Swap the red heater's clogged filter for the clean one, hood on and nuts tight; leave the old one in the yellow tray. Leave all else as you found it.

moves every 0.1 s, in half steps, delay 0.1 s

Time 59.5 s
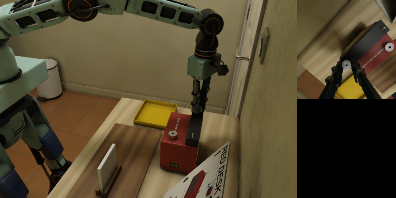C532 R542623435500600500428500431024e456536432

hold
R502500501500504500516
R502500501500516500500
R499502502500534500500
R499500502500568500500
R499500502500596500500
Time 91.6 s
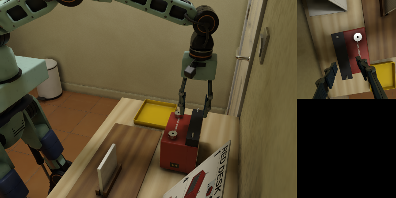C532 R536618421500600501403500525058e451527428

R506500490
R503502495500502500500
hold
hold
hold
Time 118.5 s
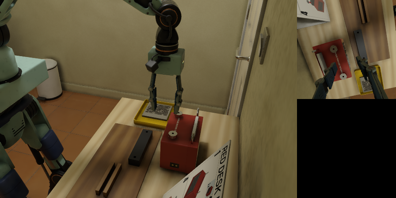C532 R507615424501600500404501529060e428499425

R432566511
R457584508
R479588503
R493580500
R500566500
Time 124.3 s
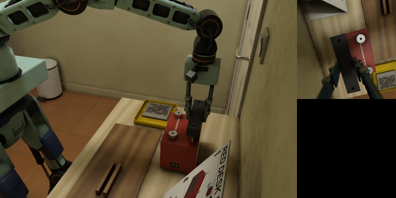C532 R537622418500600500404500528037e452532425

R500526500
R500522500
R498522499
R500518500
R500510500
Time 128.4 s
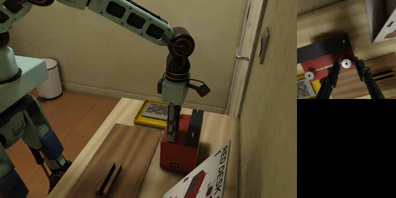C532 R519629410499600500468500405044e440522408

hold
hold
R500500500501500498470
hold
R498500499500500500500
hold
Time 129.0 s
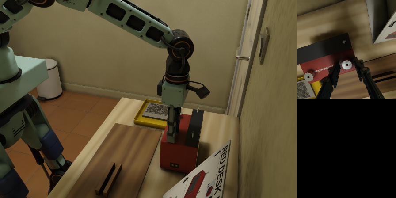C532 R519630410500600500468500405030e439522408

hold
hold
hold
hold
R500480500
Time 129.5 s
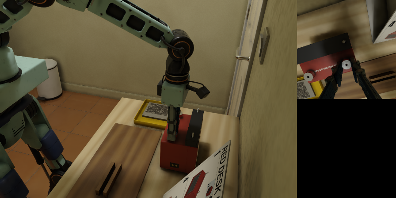C532 R519630410500600500468500405024e439522408

R503458499
R509442496
R518440490
R536460480
R550484473
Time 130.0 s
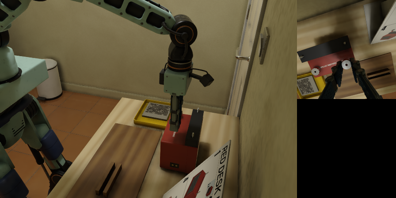C532 R522617408500600500468500405024e439520409

R550500473
R543504477
R528508482
R515512491
R508508495
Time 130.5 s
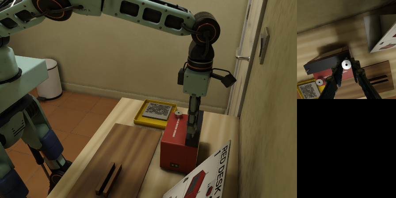C532 R532617402499600501468500405024e446531411

hold
hold
hold
hold
R500502500
R499502502
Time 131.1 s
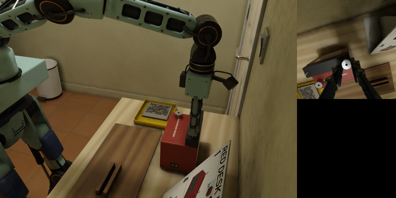C532 R533619402500600500468500405024e447532411

R499506502
R500508500
R500510500
R500510500
R498508499
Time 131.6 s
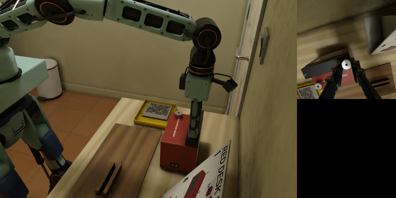C532 R533621402500600500468500405024e447533411

R500508500
R500508500
R500508500
R500500500
hold
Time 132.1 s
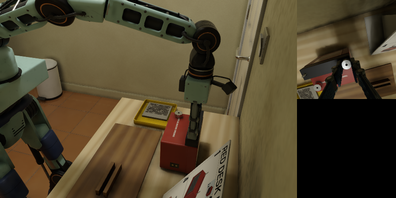C532 R533622402500600500468500405024e447533411

hold
hold
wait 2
R498502499500516500500
R498502499500536500500
R500502500500564500500
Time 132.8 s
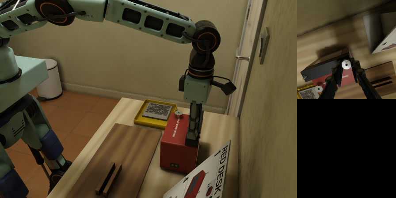C532 R533622402500600500456500410024e447533411

R500502500500590500500
R500502500500602500500
R498502499500604500500
R498502499500602500500
R498502499500604500500
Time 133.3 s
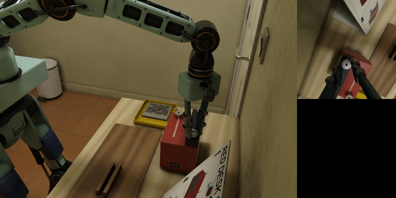C532 R533622402500600500404500471024e448531414

R498502499500604500500
R498502499500604500500
R498502499500604500500
R498502499500602500500
R498502499500604500500
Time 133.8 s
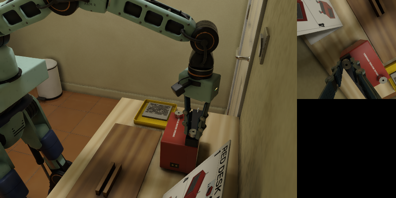C532 R533622402500600500430500572024e449529420

R498502499500604500500
R498502499500604500500
R498502499500604500500
R498502499500604500500
R499502497500604500500
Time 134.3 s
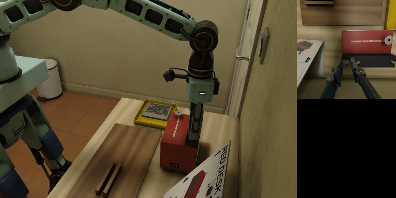C532 R533622402500600500512500599024e450529423

R499502497500602500500
R498502499500602500500
R498502499500604500500
R498502499500606500500
R499502497500606500500
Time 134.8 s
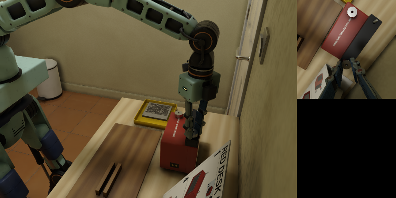C532 R533622402500600500593500535024e452529429

R499502497500604500500
R499502497500602500500
R498502499500602500500
R498502499500604500500
R498502499500596500500
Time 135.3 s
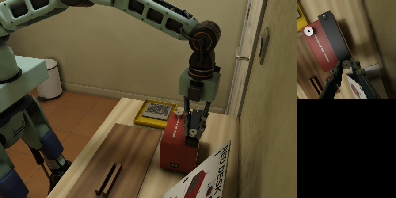C532 R533622402500600500581501441024e454530433

R498502499498560499500
hold
hold
R499502497500500500500
hold
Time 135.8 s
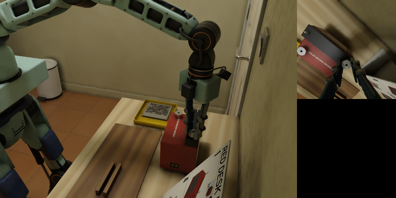C532 R533622402500600500562500422024e454530434

hold
R498502499500482500516
R498502499500462500500
R500500500500432500500
R502498501500406500500
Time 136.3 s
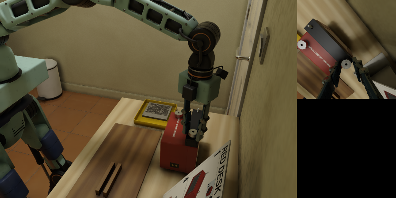C532 R532623402500600500576501436040e454530433

R500498500500394500500
R500500500500392500500
R500500500500392500500
R502500501500392500500
R500498500500394500500
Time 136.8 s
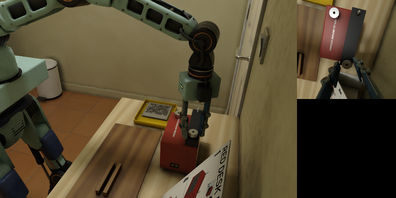C532 R532622402500600500592500539040e452529429

R500498500500392500500
R500500500500392500500
R500502500500394500500
R500500500500392500500
R500500500500392500500
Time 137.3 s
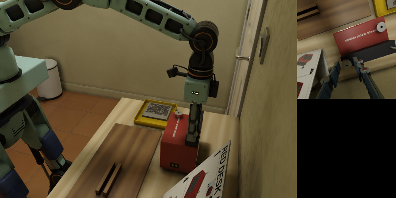C532 R533622402500600500513500599040e451529424

R500500500500392500500
R500500500500392500500
R500500500499394502500
R500500500499394502500
R500500500500392500500
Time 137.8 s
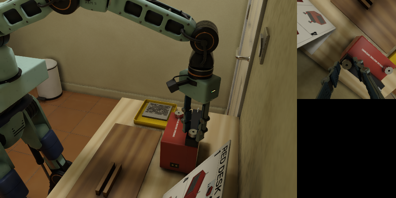C532 R533622402500600500422500563040e450530419

R500500500500390500500
R500500500500392500500
R500500500500392500500
R500500500500394500500
R500500500500402500500
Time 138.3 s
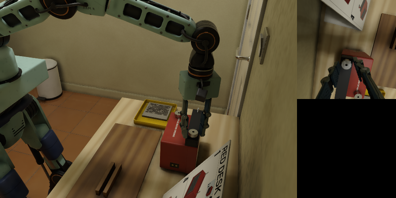C532 R532622402500600500406500466040e448531415

R502500501500438500500
R500500500500478500500
hold
R500500500500500500500
hold
R500500500500500500474
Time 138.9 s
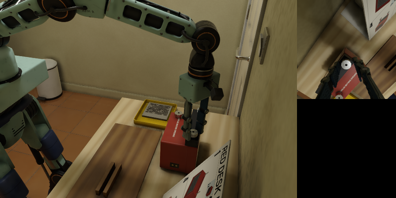C532 R533622402500600500420500441040e448532414

R502500501
R503498502500506500500
R502500501500534500500
R502500501500566500500
R502500501500588500500
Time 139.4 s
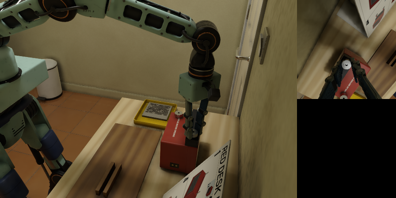C532 R533622402500600500407500463024e449532415

R502500501500602500500
R502500501500610500500
R502500501500608500500
R502500501500610500500
R502500501500610500500
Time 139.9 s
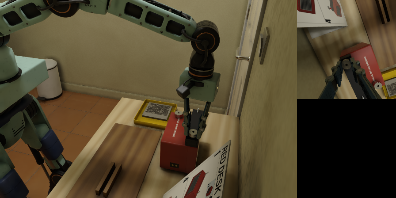C532 R533622402500600500419500559024e450530419

R502500501500610500500
R502500501500608500500
R502500501500610500500
R502500501500608500500
R502500501500610500500e503498511
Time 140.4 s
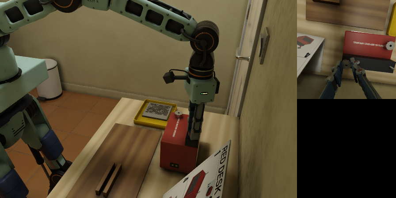C532 R533622402500600500510500599024e451529424

R502500501500608500500
R503500499500610500500
R503500499498608499500
R501500498498610499500
R501500498500610500500
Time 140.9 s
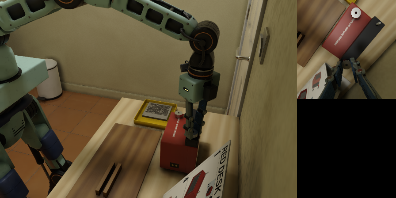C532 R533622402500600500591500541024e452529428

R501498498500608500500
R501498498498610499500
R500498500500608500500
R501498498500608500500
R500498500500608500500
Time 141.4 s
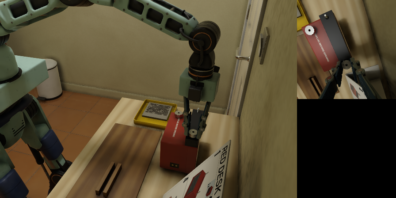C532 R533622402500600501582500443024e454530432

R500498500500610500500
R500498500500610500500
R500498500500602500500
R500498500500562500500
R500498500500522500500
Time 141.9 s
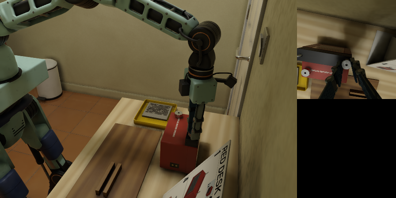C532 R533622402500600500507500400024e455531436

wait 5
R500496500
hold
hold
R500496500500484500516
R500496500500464500500
R498500499500436500500
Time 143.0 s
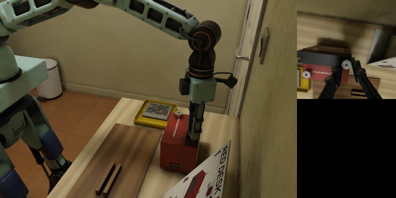C532 R533622402500600500519500402037e454531436

R498502499500410500500
R500502500500398500500
R500500500500398500500
R500500500499398502500
R500500500500396500500
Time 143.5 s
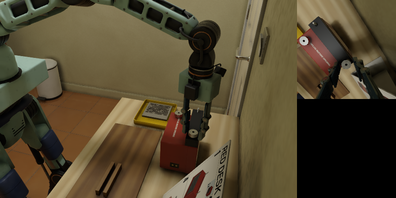C532 R533622402500600500590500456040e453530432

R499502502500396500500
R498500499500398500500
R500500500500398500500
R501500498500398500500
R500500500500396500500
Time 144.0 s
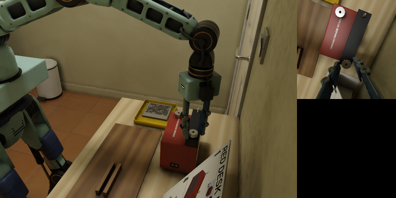C532 R533622402500600500586500550040e452529428

R500500500500396500500
R500500500500398500500
R500500500500398500500
R500500500500398500500
R500500500499396502500
